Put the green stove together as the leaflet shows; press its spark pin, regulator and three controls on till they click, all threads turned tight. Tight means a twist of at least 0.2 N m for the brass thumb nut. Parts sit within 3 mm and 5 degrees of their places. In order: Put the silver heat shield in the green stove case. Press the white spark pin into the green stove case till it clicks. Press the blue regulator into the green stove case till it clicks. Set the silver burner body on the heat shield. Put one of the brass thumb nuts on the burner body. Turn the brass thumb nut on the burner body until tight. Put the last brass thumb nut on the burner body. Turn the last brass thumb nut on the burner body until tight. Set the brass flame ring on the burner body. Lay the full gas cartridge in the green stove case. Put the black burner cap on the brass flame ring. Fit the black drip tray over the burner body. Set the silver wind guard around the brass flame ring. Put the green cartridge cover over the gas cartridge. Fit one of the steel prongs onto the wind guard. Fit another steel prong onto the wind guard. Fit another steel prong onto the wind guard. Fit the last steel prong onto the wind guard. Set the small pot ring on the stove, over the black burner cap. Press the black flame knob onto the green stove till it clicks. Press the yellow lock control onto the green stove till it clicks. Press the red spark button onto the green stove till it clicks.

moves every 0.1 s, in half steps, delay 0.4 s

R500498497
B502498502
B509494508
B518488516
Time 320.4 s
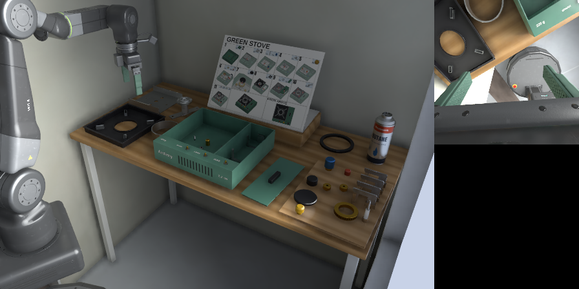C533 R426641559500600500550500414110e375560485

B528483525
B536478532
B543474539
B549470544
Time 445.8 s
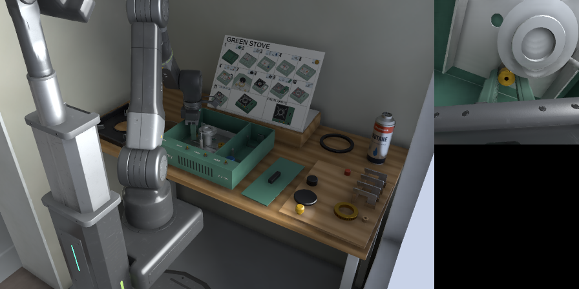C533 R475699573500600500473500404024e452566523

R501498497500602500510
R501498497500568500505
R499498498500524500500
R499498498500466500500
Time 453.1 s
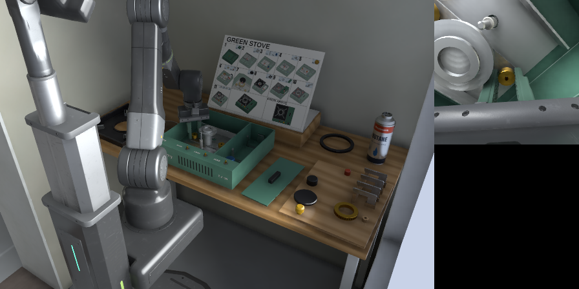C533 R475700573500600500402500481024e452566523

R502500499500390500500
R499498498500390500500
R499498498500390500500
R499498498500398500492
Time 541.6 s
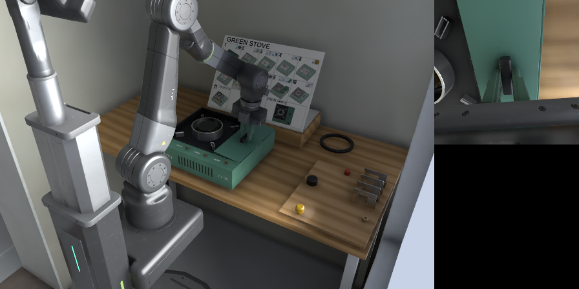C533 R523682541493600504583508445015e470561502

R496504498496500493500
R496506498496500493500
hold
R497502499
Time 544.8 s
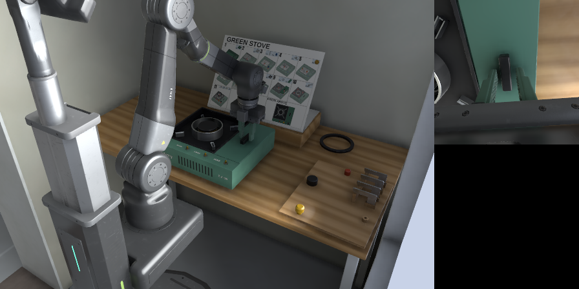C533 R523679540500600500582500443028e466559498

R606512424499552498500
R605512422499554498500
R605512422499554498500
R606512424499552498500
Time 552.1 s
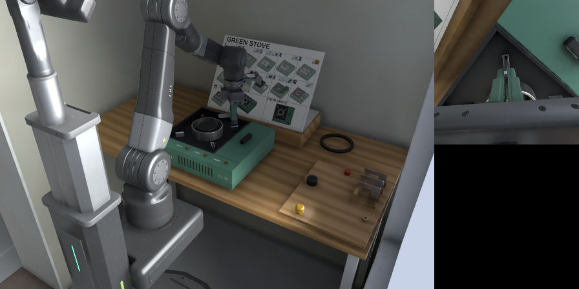C533 R512678569500600500520500402003e465563513

R501498497
hold
R501500497
hold
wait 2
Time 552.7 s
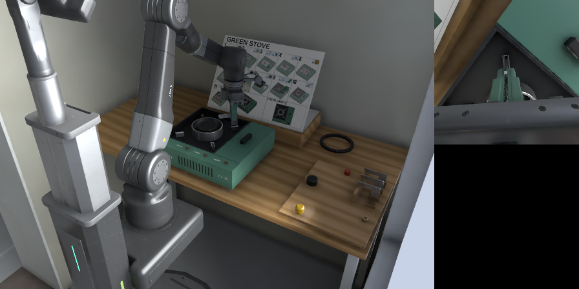C533 R512678569500600500520500402003e465563513

R500500500
R500504500
R500508500
R499508498
R499508498
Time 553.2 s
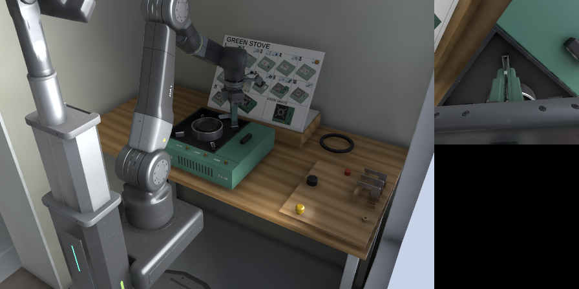C533 R512678569500600500520500402003e465563513

R499508498
R499508498
R502508499
R502510499
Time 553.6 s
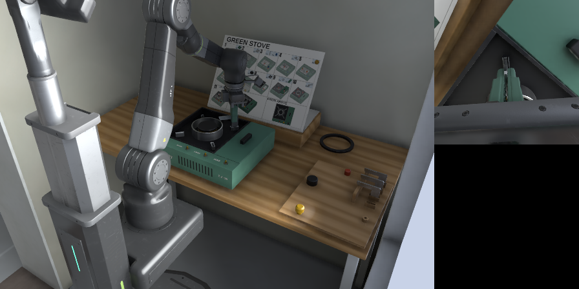C533 R513680569500600500520500402003e466564514

R500510500
R499508498
hold
hold
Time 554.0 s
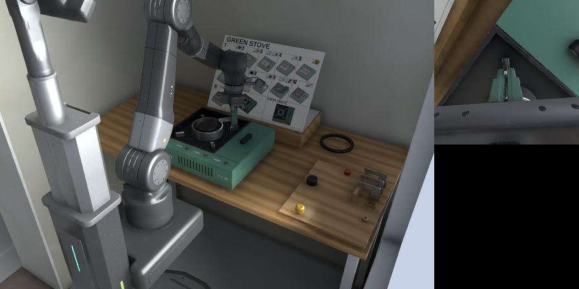C533 R513682569500600500520500402003e466564515

R499498498
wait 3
R499498498500500500510
R499500498500500500505
R499500498500500500513
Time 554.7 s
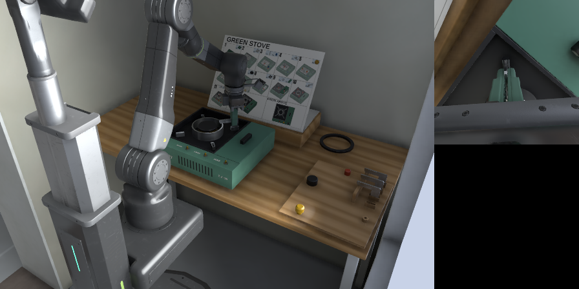C533 R513683569500600500520500402003e466565516

hold
hold
hold
hold
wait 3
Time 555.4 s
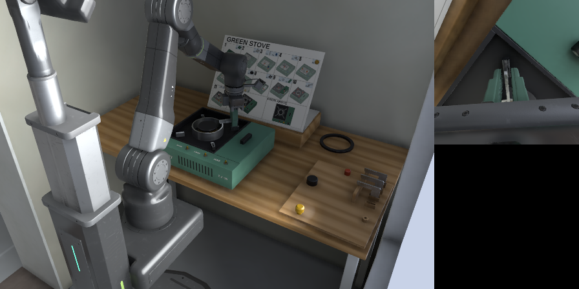C533 R513684569500600500520500402013e466565516

R500478500
R502454496
R511420488499502498500
R526402477499506498504
R556424453500512500500
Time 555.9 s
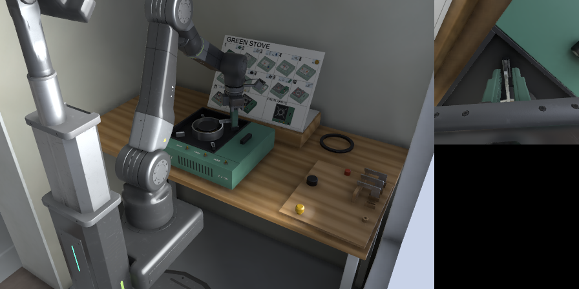C533 R513682569500600500520500402016e466564515

R584464431500518500500
R601496420500522500500
R603512416500522500500
R603518416500522500500
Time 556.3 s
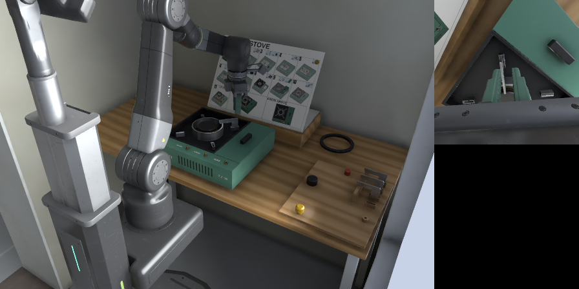C533 R519665564500600500515500401016e464560506

R603518416499522498500
R603518416499522498500
R603520416499524498500
R603520416500524500500
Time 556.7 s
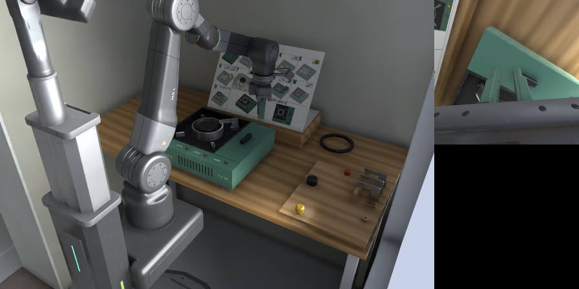C533 R541666547500600500499500400020e473562503

R603518416500522500500
R603518416499522498500
R602518417499522498500
R602516417499522498500
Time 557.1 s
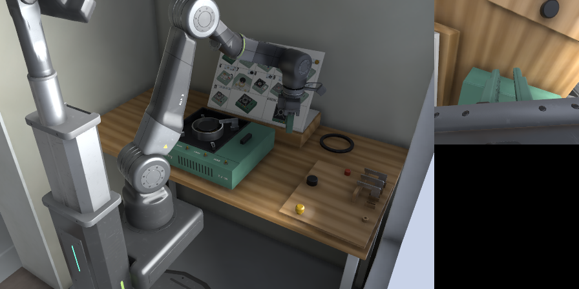C533 R563670529500600500482500402020e487566501

R602516417499522498500
R602516417499522498500
R600516418499522498500
R598516419499522498500
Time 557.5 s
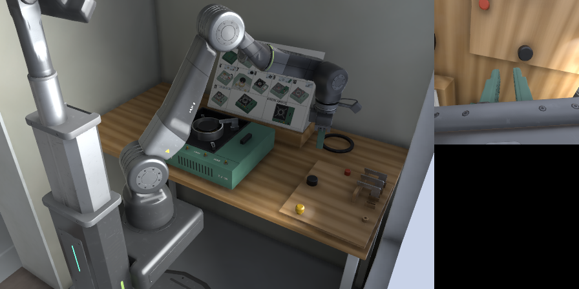C533 R585674512499600500467500406020e503574497

R591516424501520497500
R570512442502516499500
R544506461500510500500
R522500482499506498500
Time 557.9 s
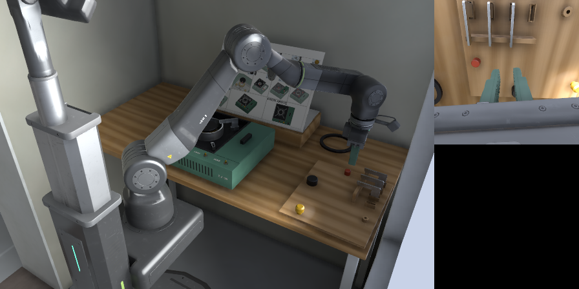C533 R607678494500600500452499412020e520587492

R506498494
hold
hold
hold
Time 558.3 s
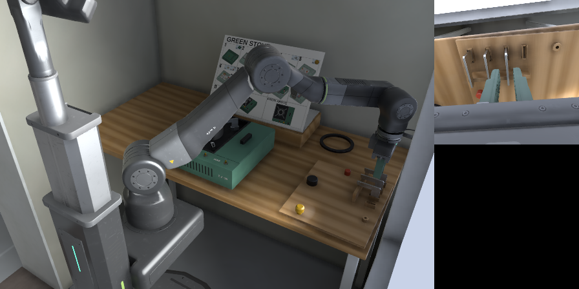C533 R619680485500600500444500417020e529596488

hold
R497498502
R495498503
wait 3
R497510499
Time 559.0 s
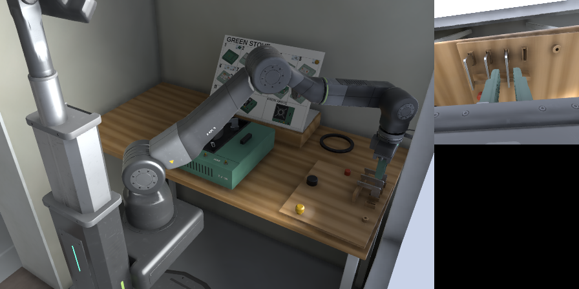C533 R618680485500600500444500417020e529596488

R497526499
R497540499
R497546499500498500500
R497548499
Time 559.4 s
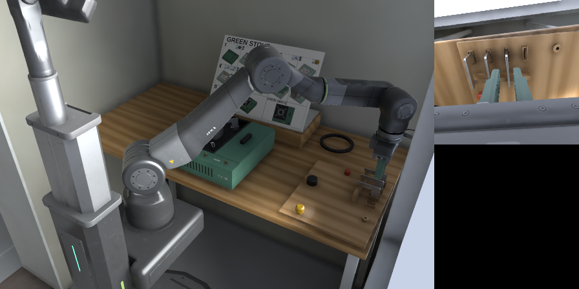C533 R618681485500600500444500417020e529596488

R497546499
R497538499
R497528499
R497514499
